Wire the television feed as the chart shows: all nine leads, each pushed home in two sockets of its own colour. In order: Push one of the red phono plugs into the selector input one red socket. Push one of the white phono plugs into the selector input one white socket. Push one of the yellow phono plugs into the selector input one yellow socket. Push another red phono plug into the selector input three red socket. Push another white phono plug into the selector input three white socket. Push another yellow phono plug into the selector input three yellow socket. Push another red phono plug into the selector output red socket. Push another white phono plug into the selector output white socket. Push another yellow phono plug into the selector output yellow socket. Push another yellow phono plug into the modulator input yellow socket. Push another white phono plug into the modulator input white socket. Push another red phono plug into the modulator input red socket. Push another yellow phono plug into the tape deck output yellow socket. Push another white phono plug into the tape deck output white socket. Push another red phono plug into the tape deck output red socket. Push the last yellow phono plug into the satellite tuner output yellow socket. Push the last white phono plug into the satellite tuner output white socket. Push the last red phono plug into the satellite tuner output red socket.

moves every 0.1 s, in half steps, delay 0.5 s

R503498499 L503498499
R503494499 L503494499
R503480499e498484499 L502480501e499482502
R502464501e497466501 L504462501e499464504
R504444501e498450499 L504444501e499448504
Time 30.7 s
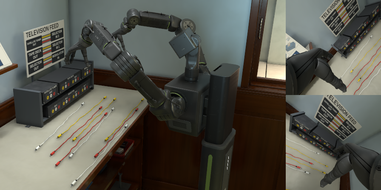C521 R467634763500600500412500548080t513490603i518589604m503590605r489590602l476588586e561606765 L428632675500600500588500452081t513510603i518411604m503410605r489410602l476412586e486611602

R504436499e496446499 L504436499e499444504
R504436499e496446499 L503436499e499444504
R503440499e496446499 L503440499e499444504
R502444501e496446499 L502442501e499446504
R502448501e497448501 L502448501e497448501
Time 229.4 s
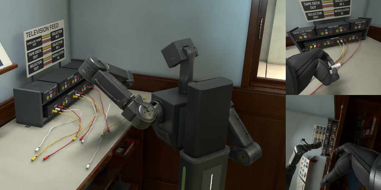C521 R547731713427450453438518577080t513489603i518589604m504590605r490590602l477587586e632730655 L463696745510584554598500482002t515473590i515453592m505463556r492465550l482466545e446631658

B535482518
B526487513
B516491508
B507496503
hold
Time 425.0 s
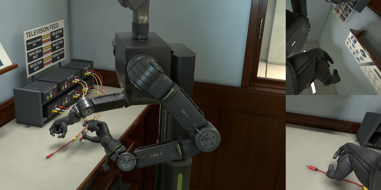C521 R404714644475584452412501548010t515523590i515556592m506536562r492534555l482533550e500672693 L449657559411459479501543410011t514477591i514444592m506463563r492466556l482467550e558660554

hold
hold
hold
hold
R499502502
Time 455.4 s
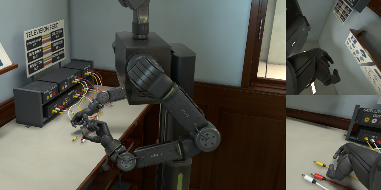C521 R424719683484584448404500529010t514523591i514556591m506536562r492534555l482534549e523657699 L449657559411459479501543410011t514477591i514444592m506463563r492466556l482467550e558659554

R489544465
R494542481
R496532492
R501520503
R502510511
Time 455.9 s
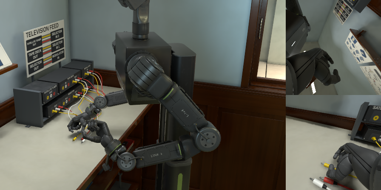C521 R421723674484584448404500529010t514523591i514556591m506536562r492534555l482534549e521663693 L449657559411459479501543410011t514477591i514444592m506463563r492466556l482467550e558659554

R506504515
R506502515m499500501
R503502509
R500502506
R499502502
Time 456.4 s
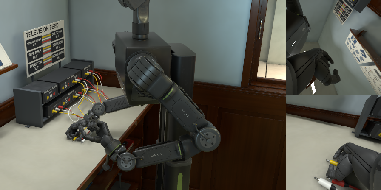C521 R420730671484584448404499529010t515523591i514556591m506536562r492534555l482534549e518666689 L449657559411459479501543410011t514477591i514444592m506463563r492466556l482467550e558659554

hold
Rt499500500
Rt499504500i500495500l501499501
hold
hold
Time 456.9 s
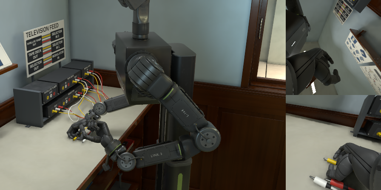C521 R421730673484584448404500529010t515523591i515556591m505536563r492534555l482534549e518665692 L449657559411459479501543410011t514477591i514444592m506463563r492466556l482467550e558659554

Rt500503500i501495500
Ri501495500
Ri501495500
Rt499497500i500499500
Rt499501499i500497499m500500499l500500499
Rt500504498i501495497m501500497r500500497l500500498
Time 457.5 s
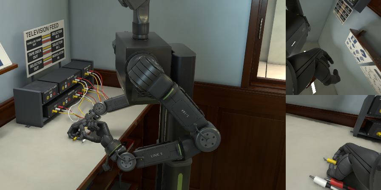C521 R421730673484584448404500529005t515526591i515552592m505536563r492534555l482533550e518665692 L449657559411459479501543410011t514477591i514444592m506463563r492466556l482467550e558659554

hold
Rm500500497l501500498
Rt500503499i500497499m500500497r500500498l501500498
Rt500502499i500498499r500500498
Rl500501499
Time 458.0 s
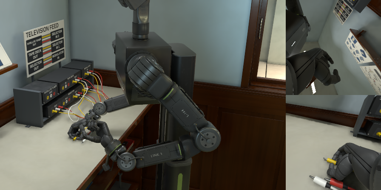C521 R421730673484584448404500529003t515526590i516548592m505536562r492534555l482533550e518665692 L449657559411459479501543410011t514477591i514444592m506463563r492466556l482467550e558659554

Rr500501499
hold
hold
R500494500
R500486500
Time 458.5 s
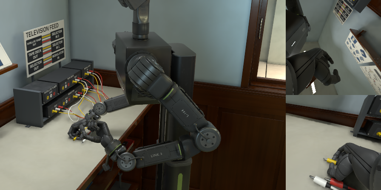C521 R421730673484584448404500529001t515527590i516547591m505536558r492534552l483533547e518665692 L449657559411459479501543410011t514477591i514444592m506463563r492466556l482467550e558659554

R500478500
R498474499
R498460499500502500500
R498448499499504497500
R497436503497514491500
R496432507495526484500e515510463
R494432513492536478500e507510473
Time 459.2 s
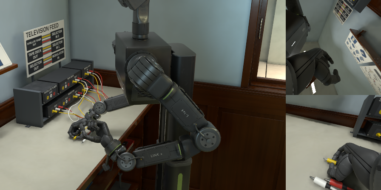C521 R421729673484584448404500529002t515527590i516547591m505536557r492535551l482534546e519665692 L449657559411459479501543410011t514477591i514444592m506463563r492466556l482467550e558659554

R492434518491542476500t500503499i500497499e498504493
R490438522491542476500m500501499r500500499l500500499e489500515
R487442525489542477500t500504499i500496499e481504519
R484444528487542477500i501496498m500501498r500500498l500501498e473512512
R483446532486542478500t501505499i501495498r500501498
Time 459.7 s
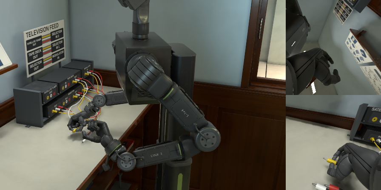C521 R420718674484584448406504535002t515527590i516547591m505536557r492535551l482534546e522665688 L449657559411459479501543410011t514477591i514444592m506463563r492466556l482467550e558659554

R482450534484542478500m500500498e459518509
R481454538484542480500e457506534
R480456542483542482500e457490559
R478460545481542481500e458478574
R478464547480542483500e459468579
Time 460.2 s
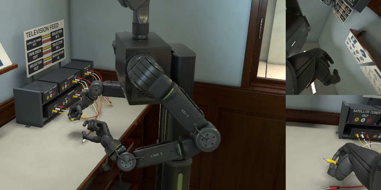C521 R419705679483583447423522559002t514527590i515547592m505537556r492535550l482534545e520666688 L449657559411459479501543410011t514477591i514444592m506463563r492466556l482467550e558660554

R477466549480542485500e459464577
R476468551480542485500e462460574
R476470551477542486500e464456570
R474470550477542488500e466454564
R474472550476542490500e470454557
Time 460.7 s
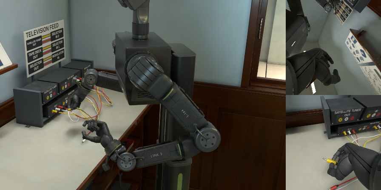C521 R415696687477579443448540575001t515528591i516546592m506537554r492536549l482535544e512666696 L449657559411459479501543410011t514477591i514444592m506463563r492466556l482467550e558660554

R473474550476542490500e471452554
R471476549475542492500e473450550
R469480547475542494500e473448548
R465484547476542496500e475448544
R460490543475542498500e473450542
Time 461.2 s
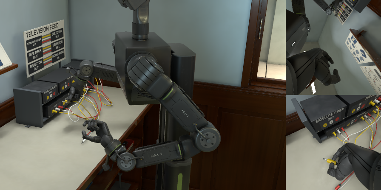C521 R410689697467572439476556579001t515528591i516546592m506537554r492536549l482535544e504658711 L449657559411459479501543410011t514477591i514444592m506463563r492466556l482467550e558660554

R456498538475542500500e468450538
R454514531475542500500e467462529
R452528522474540502500e466486514
R457540515480532502500
R460546512489522502500
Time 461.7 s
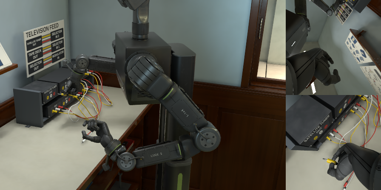C521 R403685707452563438503571570001t515528591i516546592m506537554r492536549l482535544e499648721 L449657559411459479501543410011t514477591i514444592m506463563r492466556l482467550e558660554

R472544507496512501500
R482536504
R492524499500502500500
Ri501496498
Rt501503499i501497499m500500501
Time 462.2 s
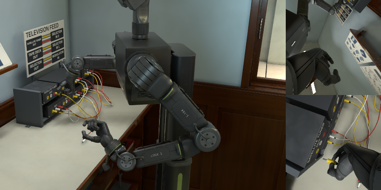C521 R393687714436552444520582553001t515528591i516546592m506537554r492536549l482535544e492642727 L449657559411459479501543410011t514477591i514444592m506463563r492466556l482467550e558660554

Ri500497499m500500502r500499501l500499501
R501498498r500499502
Ri500497498m500500502
hold
hold
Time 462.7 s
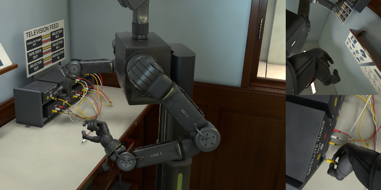C521 R389694716432550446523584550001t515528591i516546592m506537554r492536549l482535544e488645726 L448657560411459479501543410011t514477591i514444592m506463563r492466556l482467550e558660554

hold
hold
R494496500
R487496502
R484498503
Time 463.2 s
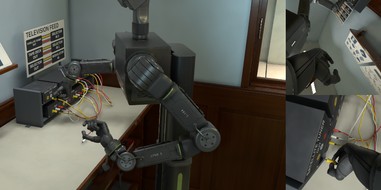C521 R389695716432550446523584550002t515528591i515547592m506537557r492535550l482534545e488645725 L448657559411459479501543410011t514477591i514444592m506463563r492466556l482467550e558660554

R487498502
R491498501
R491498501
hold
R494500500
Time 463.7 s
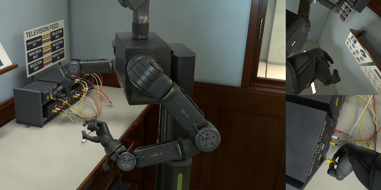C521 R388694716432550446522584550002t515528591i516547592m506537557r492535550l482534545e487645726 L449657559411459479501543410011t514477591i514444592m506463563r492466556l482467550e558660554

hold
R496498499
hold
hold
hold
